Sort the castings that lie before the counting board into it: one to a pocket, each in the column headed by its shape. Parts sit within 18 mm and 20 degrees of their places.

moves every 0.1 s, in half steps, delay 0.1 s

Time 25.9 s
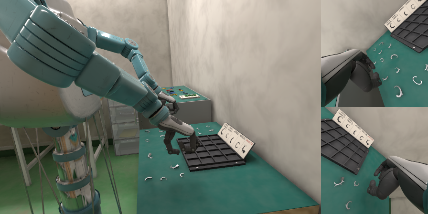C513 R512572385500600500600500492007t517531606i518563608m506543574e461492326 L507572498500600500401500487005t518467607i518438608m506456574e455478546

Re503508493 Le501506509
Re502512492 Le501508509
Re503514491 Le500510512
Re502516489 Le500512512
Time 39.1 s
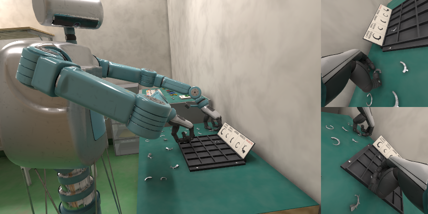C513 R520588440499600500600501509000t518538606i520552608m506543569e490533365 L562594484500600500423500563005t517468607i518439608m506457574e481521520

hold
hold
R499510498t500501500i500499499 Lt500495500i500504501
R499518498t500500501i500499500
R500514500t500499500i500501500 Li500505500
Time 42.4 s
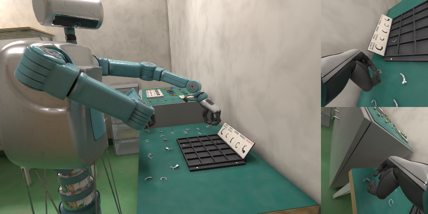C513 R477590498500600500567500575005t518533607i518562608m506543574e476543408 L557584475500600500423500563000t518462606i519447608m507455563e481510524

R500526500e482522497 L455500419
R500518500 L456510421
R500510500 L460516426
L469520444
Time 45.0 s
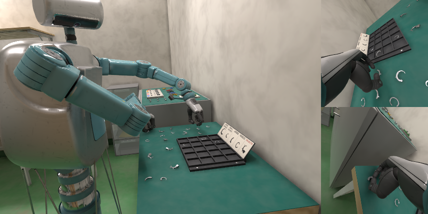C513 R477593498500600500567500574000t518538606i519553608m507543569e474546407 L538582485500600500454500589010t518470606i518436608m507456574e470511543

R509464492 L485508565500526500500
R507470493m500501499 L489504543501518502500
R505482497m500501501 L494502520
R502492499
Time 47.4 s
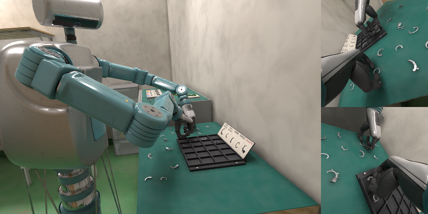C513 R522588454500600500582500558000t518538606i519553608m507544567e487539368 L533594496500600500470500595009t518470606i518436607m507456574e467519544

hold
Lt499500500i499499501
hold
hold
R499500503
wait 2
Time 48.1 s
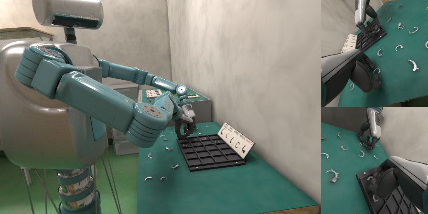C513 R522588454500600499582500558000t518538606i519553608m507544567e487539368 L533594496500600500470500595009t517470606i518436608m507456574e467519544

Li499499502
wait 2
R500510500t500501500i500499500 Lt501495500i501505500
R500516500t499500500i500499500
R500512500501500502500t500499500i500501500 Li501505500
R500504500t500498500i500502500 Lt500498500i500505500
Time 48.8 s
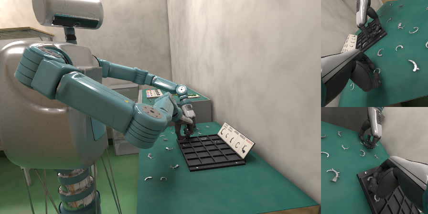C513 R522590454500600500582500558000t517538606i519553608m507544567e487540368 L533594496500600500470500595003t518466606i518440608m507456574e467519544

Rt501497500i500504500 Li500505500
R499496498t500493501i499509500m500499503 Lt500498500i501505500
R490484492500498500500t500495500m500498504 Lt500497500i501504500
R479470482500496500500m500500505 Lt500497500i500504500
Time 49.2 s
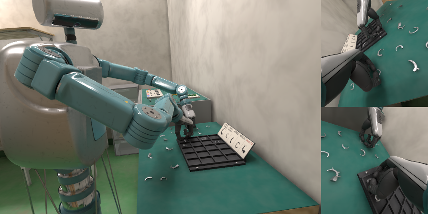C513 R521590454499600500582500558004t518532607i518560608m507543569e487540367 L533594496500600500470500595000t518464606i519446607m507456574e467519544

R458466465500494500500 Lt500497500
R439468449500492500500m500501503 Lt500496500
R428480439500490500500e482492428 Lt500496500
R423492435500490500500 Lt500500499i500500501
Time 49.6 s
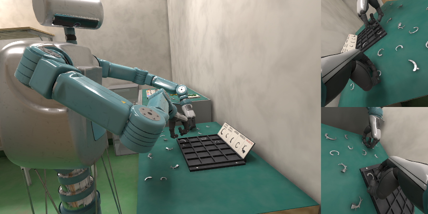C513 R512583446500600501579500562007t518531606i518563608m507544574e485538355 L533594496500600500470500595000t518461607i519448608m507456574e467519544

R422500434498490501500 L500504500500502500500t500499498i500502499m500500499
R422504434498488501500 Lt501497498i501503498m500500497
R423506435498488501500 L498498501
R426508441498490501500 L498488501m500500497
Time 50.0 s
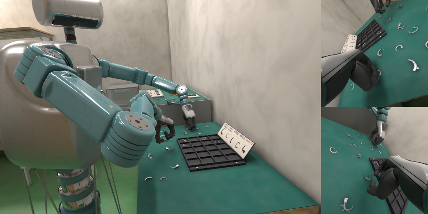C513 R495583431500600500574500568007t518531606i518563608m507544574e477538339 L533594496500600500470500596000t518461606i519448607m507456572e467519544

R442506454498494501500 L504474502i500503499m500500497e502478506
R463504469501496502500 L508466502t500497498m500500497
R483504485 L512466504
R495502496498498501500 L509470503m500500497
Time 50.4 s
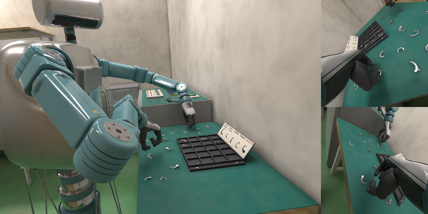C513 R485584423500600501571500571007t518531606i518563608m507544574e471538331 L533589497500600500470500596000t518461606i519448608m507456568e468515545

L507480503
hold
Li501503498m500500498
hold
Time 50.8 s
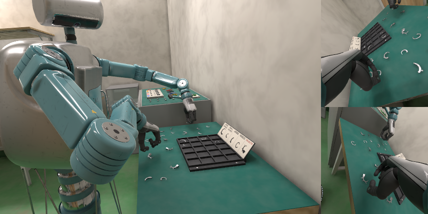C513 R484584423500600500570501571007t518531606i518563608m507544574e471538332 L535585497500600500470500596000t518461606i519449608m507456566e468514545

hold
R498508504500508500500e504504507 L500500478
R494516506500514500500e499516513 L501498457
R493524507500516500500e492526517 L502496430
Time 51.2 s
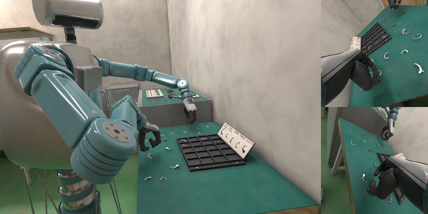C513 R484585423500600500573501569007t518531606i518563608m507544574e471539333 L535585494500600500470500595000t518461606i520449608m507456564e469514543

R493528507500516500500e489528516 L500496412
R494526506500512500500 L501496402
R497524502500508500500 L501496402
R498520501 L501496402e532492451
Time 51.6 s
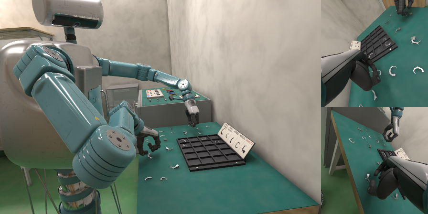C513 R483590424500600500579501561007t518531606i518563608m507544574e469544336 L535584476500600500470500596000t518461606i520449608m507456564e475513535

R500518500 L501496402e534490445
R500514500 L501498402e530494440
R500510500 L504500402e528498432
R500506500 L502502404
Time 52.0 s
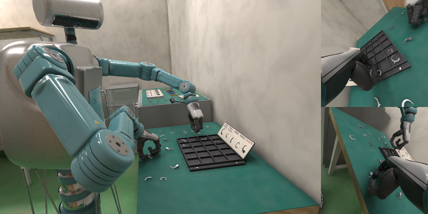C513 R483594424500600500580501561007t518531606i518563608m507544574e468545336 L536584455500600500470500596000t518461606i520449608m507456564e482512522

R500504500 L501502402499498498500
L501504402
L501506402
L502510404e509508411
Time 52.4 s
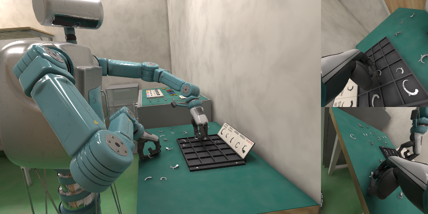C513 R483594424500600500580500561007t518531606i518563607m507544574e468545336 L536584434500600500470500595000t518461606i520449608m507456564e486514506

L502512411e503512412
L502514432e496520431
L500516455e491526453
R500502500 L500510478e494518475
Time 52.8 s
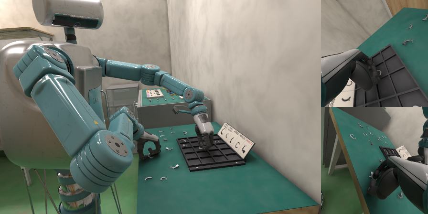C513 R483594424500600500579500561007t518531606i518563607m507544574e468545336 L537587418500600500470500595000t518461606i520449608m507456564e486518491

Ri499501500
Ri499501501
hold
hold
hold
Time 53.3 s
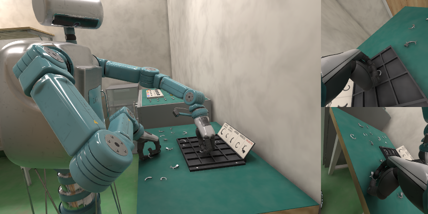C513 R483594424500600500579500561007t518531606i518563607m507544574e468545336 L537588416500600500470500595000t518461606i520449608m507456564e485518490

Rt500502500i500498501 L501508502t500497499i500502499
Rt500505500i501495500 L501516502t500499500i500501500
L500514500t500501500i500499500
Ri501495500 Lt500502500
Ri500496500 Lt500503500i500498500e499506498
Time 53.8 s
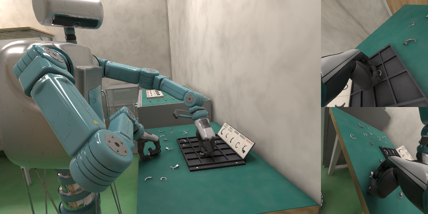C513 R483594424500600500579500561001t518535606i519559607m507544574e468545336 L537590416500600500470501595000t518461606i520448608m507456564e485520489

Rt500501500i500496500 L501496502t500505500i499493500m500500502
Rt500502500i500496500 L496484512501502502500t500508500i499490500m500501506e502502522
Rt500503500i501496500 L490470528500506500500t500505500i499492500m500500506e504498547
Rt500503500i500496500 L484466556500512500500m499500506e504492576
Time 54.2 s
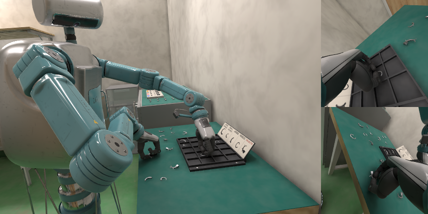C513 R483594424500600500579500561000t518537606i519554607m507544574e468545336 L536588418500600500471500596005t518468606i519440608m507457568e485521494

Rt500499500i500501501 L474470578500516500500i499498500m499500504
Rt500501499i500499499m500500499 L468482594500518500500
Rt501503498i501497498m500500497 L467490600500518500500m500500502
L465496601501520502500
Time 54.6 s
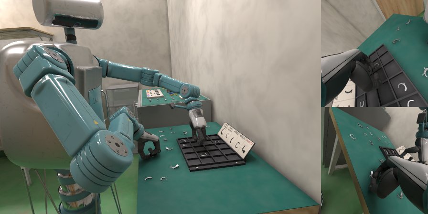C513 R483594424500600500579500561000t518538606i519554607m507544574e468545336 L531583435501600500482500598007t518469606i518437608m506457573e483519515

Rt500504498i500496498m500500497 L465498601501520502500e471496585
R500498500m500500497 L465500601501520502500e468496580
R500492500t500502499i500497499m500500497 L465502601499518503500e462498574
R502482499m500500497 L465504601499518503500e459500569
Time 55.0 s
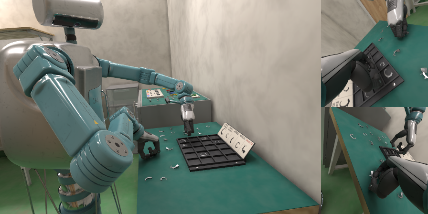C513 R483594424499600500579501561000t518539605i519553607m507544570e468545336 L523582456501600500496500600008t518469606i518436608m506457574e476519532

R502476496 L467504600501520502500
R504474495m500500497 L467506597501520502500
R506472494 L469506592501518502500
R506474494 L476506573500512500500
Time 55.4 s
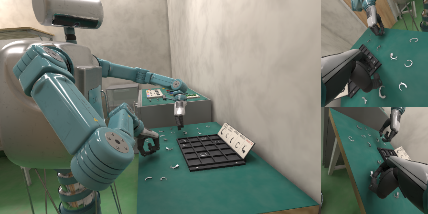C513 R483589424500600500579500561000t518538606i519553608m507544566e470543335 L516583477500600500509500600008t518469606i518436608m506457574e466519545

R506480494 L484504546500508500500
R502488496 L492502522
hold
hold
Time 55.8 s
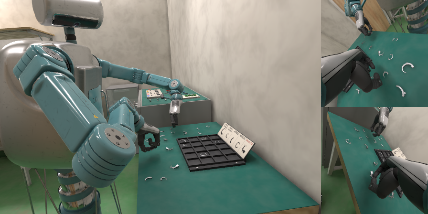C513 R484585423500600500579500561000t518538606i519553608m507544565e470541334 L513584485501600500514500599008t518469606i518436608m506457574e463519548

R500500500
hold
R512500497500502500500 L498504501
R532498491500506500500 L494512502
R559496484500512500500 L492520503
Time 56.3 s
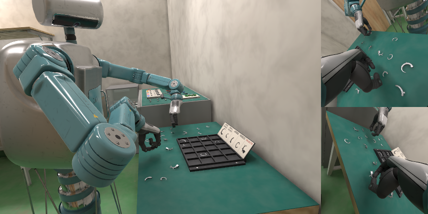C513 R487585422500600500581500559000t518538606i519553608m507544565e471540334 L512585485500600500514500599008t518469606i518436608m506457574e463519548

R580494477500520500500e512476490 L491526501e498504501
R597494473502524499500e516474492 L494528502
R602496470500526500500i501497498 L496526500
R602496470500528500500 L497522499
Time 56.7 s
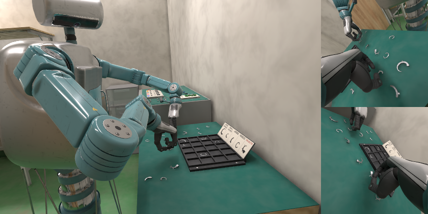C513 R506584417499600500589501545000t518538606i519553608m507544565e474536332 L511590486500600500514500599008t518469606i518436608m506457574e462521548

R601498473499528498500 L498518501
R601502473499528498500 L500514500
R601502473500526500500e521490518 L500512500
R599506472502526499500e521490522 L500510500
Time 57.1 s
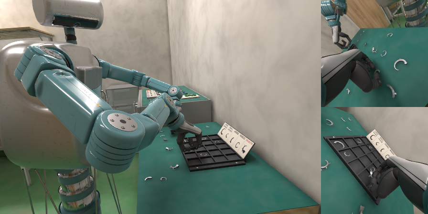C513 R528584411499600500596501527000t518538606i520553607m507544565e477534336 L511593486500600500514500599008t518469606i518436608m506457574e462523547

R598512471501526497500 L500506500
R582518476499522498500 L500504500
R559518484499516498500
R533514493499510498500
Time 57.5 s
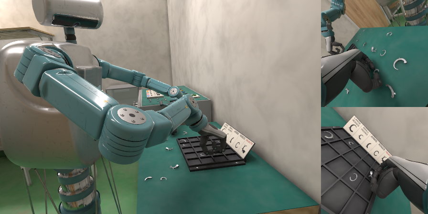C513 R545587406499600500599501511000t518538606i520553607m507544565e481534341 L511594486500600500514500599007t518469606i518437607m506457574e462523547

R514506496
Lt499500500i500500501
R500500500
hold
R499502503t500502500 Lt500497500i500502501
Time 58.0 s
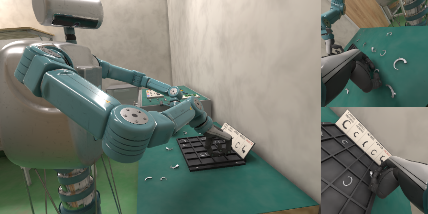C513 R547588405500600500600500509000t518538606i520553607m507544565e481534342 L511594486500600500514500599007t517469606i518437607m506457574e462523547

R498510501t500501500i500499499 Lt500495500i500504500
R500516500t500499500i500501500 Li500505500
R500512500t500498500i500502500 Li500505500
Rt500497500i500502500 Li500504501
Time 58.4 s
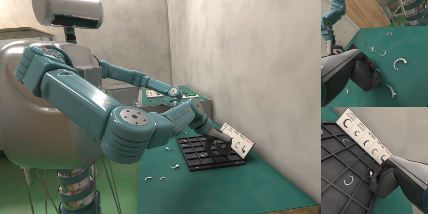C513 R547590406500600500600500509000t518538606i519554607m507544565e481535343 L511594485500600500514500599001t517465606i518440607m506457574e462523547

Rt500495500i499506500m500500502 Lt500499500i500504501
R499496503t500492501i499509500m500499505 Lt500498500i500505500
R491484508500498500500t500495501i499508500m499500506 Lt500498500i500505500
R480470520500494500500m499500505 Lt500497500i500505500
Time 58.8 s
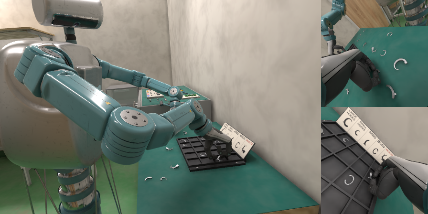C513 R546590406500600500600500509006t517531606i519561607m507543569e481535342 L511594485500600500514500599000t517463606i519445608m506457574e462523547

R461466535500488500500m500500504 Lt500497500
R444472550500482500500i499500500e506494501 Lt500496500i500502500
R432482560500480500500 Lt500500499
R428490565501480502500 Lt501498498i501503498m500500497
